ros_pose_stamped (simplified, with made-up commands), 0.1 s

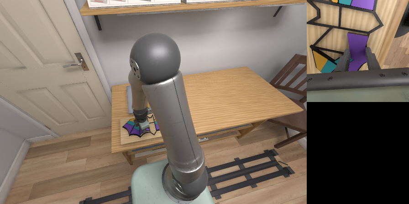R 355 115 49, -2 0 -100, -97 -23 3, 33. Base. Head -14 50. Camera 7 132 726, 62 -15 -77, -23 -97 0
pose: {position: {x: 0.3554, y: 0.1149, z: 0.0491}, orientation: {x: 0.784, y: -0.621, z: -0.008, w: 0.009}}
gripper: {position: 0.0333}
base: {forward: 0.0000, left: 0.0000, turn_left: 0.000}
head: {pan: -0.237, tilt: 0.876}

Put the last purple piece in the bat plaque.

pose: {position: {x: 0.3554, y: 0.1149, z: 0.0456}, orientation: {x: 0.784, y: -0.620, z: -0.008, w: 0.009}}
gripper: {position: 0.0007}
base: {forward: 0.0000, left: -0.0001, turn_left: 0.000}
